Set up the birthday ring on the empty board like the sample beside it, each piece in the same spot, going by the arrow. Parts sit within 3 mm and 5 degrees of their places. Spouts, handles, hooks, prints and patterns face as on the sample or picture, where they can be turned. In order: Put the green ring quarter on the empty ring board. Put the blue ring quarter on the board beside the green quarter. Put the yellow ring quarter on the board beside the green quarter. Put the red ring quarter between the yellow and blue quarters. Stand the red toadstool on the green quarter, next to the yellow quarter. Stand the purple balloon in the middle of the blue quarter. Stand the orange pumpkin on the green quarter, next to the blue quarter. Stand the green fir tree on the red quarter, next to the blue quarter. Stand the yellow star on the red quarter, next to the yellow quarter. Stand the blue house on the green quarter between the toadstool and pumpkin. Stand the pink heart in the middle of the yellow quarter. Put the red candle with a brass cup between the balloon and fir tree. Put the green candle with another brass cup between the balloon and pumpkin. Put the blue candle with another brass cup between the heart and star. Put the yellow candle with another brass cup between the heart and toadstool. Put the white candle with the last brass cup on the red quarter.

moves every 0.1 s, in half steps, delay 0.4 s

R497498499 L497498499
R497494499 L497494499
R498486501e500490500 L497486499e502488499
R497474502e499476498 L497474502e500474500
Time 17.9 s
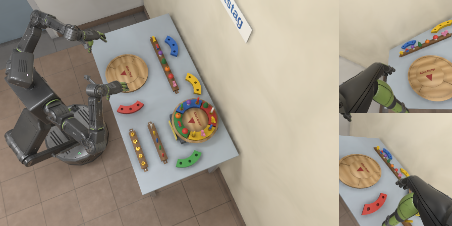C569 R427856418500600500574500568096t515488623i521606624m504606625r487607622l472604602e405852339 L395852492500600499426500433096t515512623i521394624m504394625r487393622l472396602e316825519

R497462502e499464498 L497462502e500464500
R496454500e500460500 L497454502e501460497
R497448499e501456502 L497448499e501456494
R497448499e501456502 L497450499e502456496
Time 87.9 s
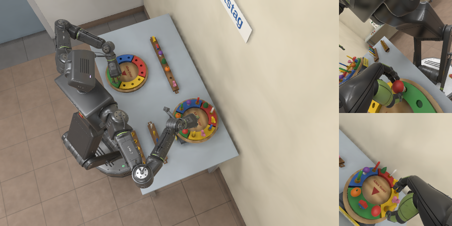C569 R531869375504600504583495555060t515509625i524584626m506584625r490540566l479539560e474810292 L415905465502600495475505597031t515477624i524431625m506431626r490457556l478458551e342844517

L500508500
L500510500
L498510501
L497510499
L497510499
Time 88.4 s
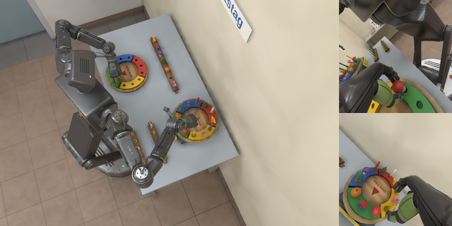C569 R531869375504600504583495555060t515509625i524584626m506584625r490540566l479539560e474810292 L415905465501600495475505597031t515477624i524431625m506431626r490457556l478458551e343844517

L498510501
L498510501
L498508501
L500506500
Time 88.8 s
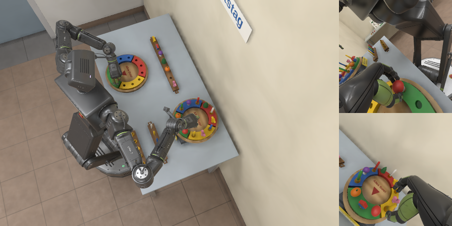C569 R531869375504600504583495555060t515509625i524584626m506584625r490540566l479539560e474810292 L415908465501600495474505597031t515477624i524431625m506431626r490457556l478458551e343845517

hold
Lt501492499m500505498
hold
L498500501
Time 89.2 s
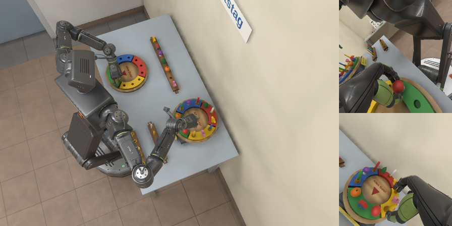C569 R531869375504600504583495555060t515509625i524584626m506584625r490540566l479539560e474810292 L415910465501600495475505597031t515477624i524431625m506431626r490457556l478458551e344846517

hold
Lt501495499i499502499m500502499
L498498501t500500499i500499500m500500501
L498496501t500502500i500498500m500498500
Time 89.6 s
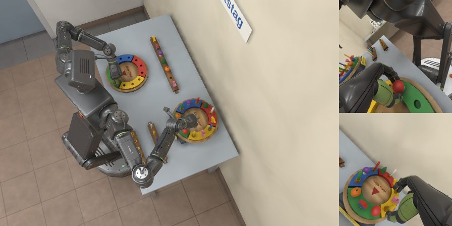C569 R531869375504600504583495555060t515509625i524584626m506584625r490540566l479539560e474810292 L415910465501600495475505597031t515478624i524432625m506432625r490457556l478458551e344846517

L499494498t500504500i500496500m500496500
L499490498t500508500i500491500m500491499r500501502l500501501
L498484501t500506500r500504504l501503503
L498474501t500503500i500495500r500501505l501502505
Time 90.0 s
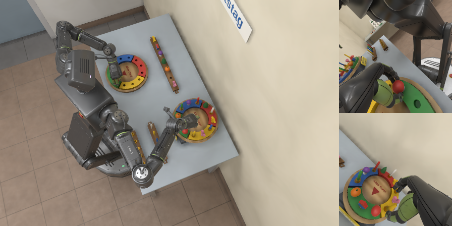C569 R531869375504600504583495555060t515509625i524584626m506584625r490540566l479539560e474810292 L415910465501600495474505597033t515478624i524431625m506431626r490457556l478458551e344846517

L498464501r500501503l500501503
L502452503500498500500r500500506l500500502
L509440506500492500500l500500502
L527436521503480501500r500501505e501470509
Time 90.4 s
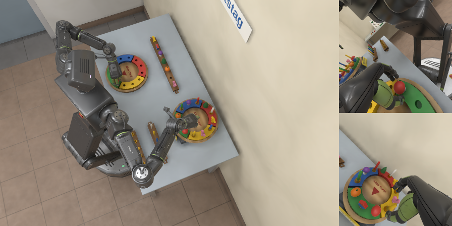C569 R531869375504600504583495555060t515509625i524584626m506584625r490540566l479539560e474810292 L415908465501600495474505597048t515485624i524422625m506423625r490459558l478460553e343845517

L551440541506464501500r500500502
L569454554507452503500l501500502
L575470557508448505500
L576482559509448506500
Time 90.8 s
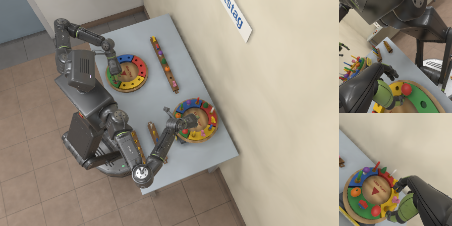C569 R531869375504600504583495555060t515509625i524584626m506584625r490540566l479539560e474810292 L417896466502600495470505595048t515485624i524422625m506422625r490460564l478461556e342842518

L577490560509446506500l500500501
L577494560506446506500l500500501e550494509
L577498560506446506500e555490509
L577500560507446507500
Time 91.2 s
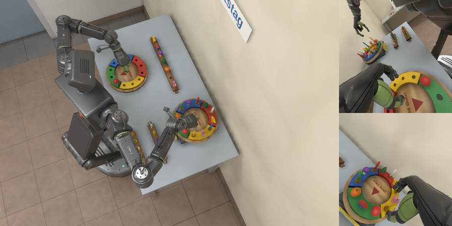C569 R531869375504600504583495555060t515509625i524584626m506584625r490540566l479539560e474810292 L432888477499600501439499579048t515485624i524422625m506422625r490460566l479461558e347838520

L576500559505446509500
L576502559504446507500
L577504563504446507500
L577506563504446510500
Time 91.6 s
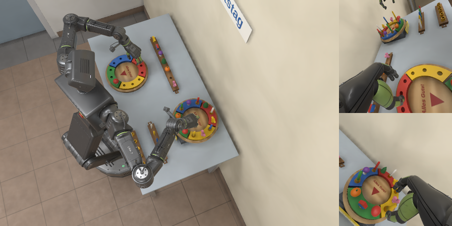C569 R531869376504600504583495555060t515509625i524584626m506584625r490540566l479539560e474810292 L449887491493600503413492548048t515485624i524422625m506422625r490460566l479461559e358836522

L576510561502446511500
L576518561501446509500e587496481
L576526561500446507500
L567540555500452507500
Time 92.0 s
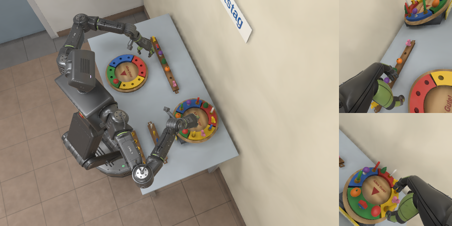C569 R531869376504600504583495555060t515509625i524584626m506584625r490540566l479539560e474810292 L466887503485599501402485510048t515485624i524422625m506422625r490460566l479461559e373836522

L552560546500460507500
L532568529500474504500
L513564513
L499552503502498499500
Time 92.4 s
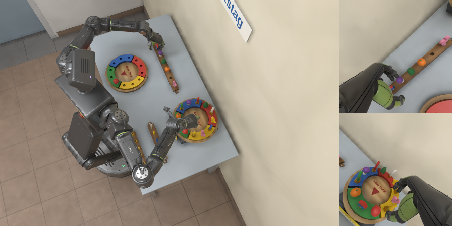C569 R531869376504600504583495555060t515509625i524584626m506584625r490540566l479539560e473810292 L484892516479598492407478470048t515485624i524422625m506422625r490460566l479461559e392836517

L496540500
L496530500
L497522499
L497514499
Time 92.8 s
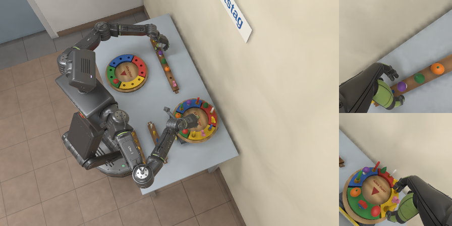C569 R531869376504600504583495555060t515509625i524584626m506584625r490540566l479539560e473810292 L490905521478597488414475456048t515485624i524422625m506422625r490460566l479461559e403842511

hold
hold
hold
hold
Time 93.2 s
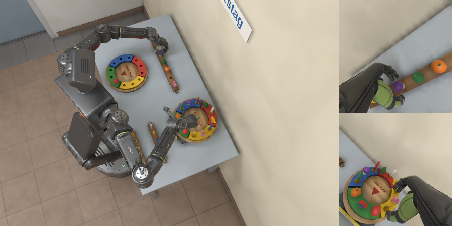C569 R531869375504600504583495555060t515509625i524584626m506584625r490540566l479539560e473810292 L490912521478597488414475456048t515485624i524422625m506422625r490460566l479461559e404845510

Lt500494500i500506500m500505500
L497496502498500501500t500488500i500512500m500511500
Lt500488500i500512500m500511500
Lt500490500i500507500m500510500
Lt500497500i499502500m500501500
Lt500494498i499503499m500501499r500500497l500500498
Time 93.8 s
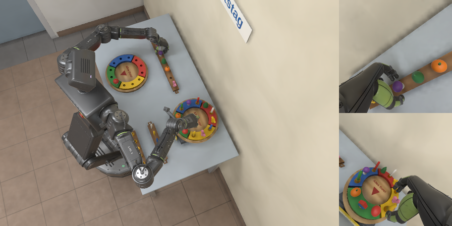C569 R531869376504600504583495555060t515509625i524584626m506584625r490540566l479539560e473810292 L490912521478597488414475456043t515482624i524425625m506424625r490460566l479461559e404846509

Li499504499m500501499l501500497
Lt500492498i500506499m500504499r500500497
Lt501496499i500504499m500503500r500500497l501499497
Lr500500497
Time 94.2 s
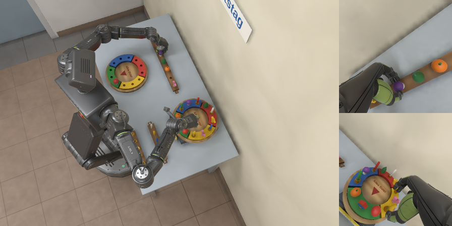C569 R531869376504600504583495555060t515509625i524584626m506584625r490540566l479539560e473810292 L490912521478597488414474456026t515473625i524433625m506433625r490460566l479461559e404846509

Lt501495499l500500498
Lr500499498l500500498
hold
L498496501
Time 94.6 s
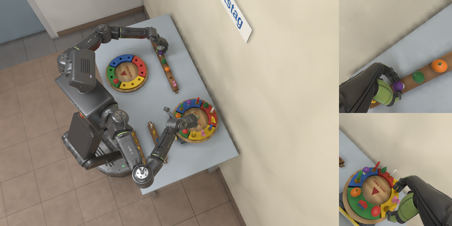C569 R531869376504600504583495555060t515509625i524584626m506584625r490540566l479539560e473810292 L490912521478597488414474456024t515473624i524434625m506434625r490460562l479460556e404846509

L498488501
L497478499
L497470499e501480506
L496462500
L486448500
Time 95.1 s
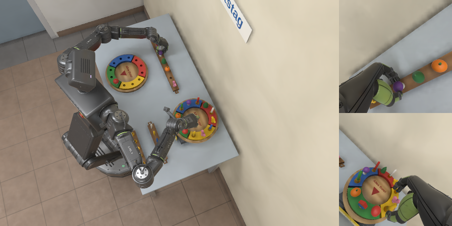C569 R531869376504600504583495555060t515509625i524584626m506584625r490540566l479539560e473810292 L490911521478597488414474456024t515473624i524434625m506434625r491459559l479460553e404846509

L472440496
L445438491500498500500
L418442489r499499499l500499500
L401454488500498500500
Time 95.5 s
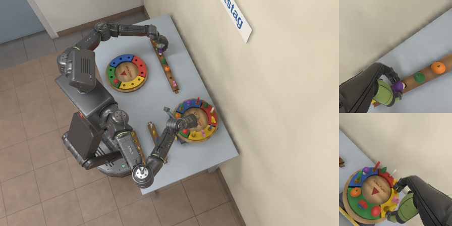C569 R531869375504600504583495555060t515509625i524584626m506584625r490540566l479539560e473810292 L489904521478597488414475456024t515473624i524434625m506434625r491459559l479460553e403842511

L396468484498498501500t501493499l500499499e406480527
L393478484498498501500t501492499i499504500m500503499r500499498
L392484485498498501500l500499499
L391492483498498501500i499505499m500504499r500499498l500499499
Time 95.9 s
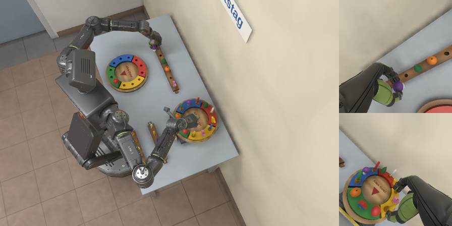C569 R531869376504600504583495555060t515509625i524584626m506584625r490540566l479539560e473810292 L476892520478597488414475455024t515473624i524434625m506434625r490458559l479460553e391837517

L391496483498498501500t501492498i499506498
L389502484498498501500l500500499
L394510485498498501500
L404522486
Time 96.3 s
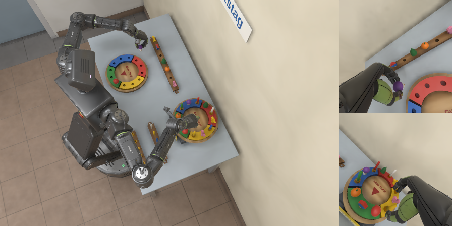C569 R531869376504600504583495555060t515509625i524584626m506584625r490540566l479539560e473810292 L454887517479597488415476454024t515472624i524434626m506434625r490457557l478458552e369834522

L420532488
L443538491498498501500t500494499i500503500m500502500
L466540495r500500501l501501501
L485536498m500502499
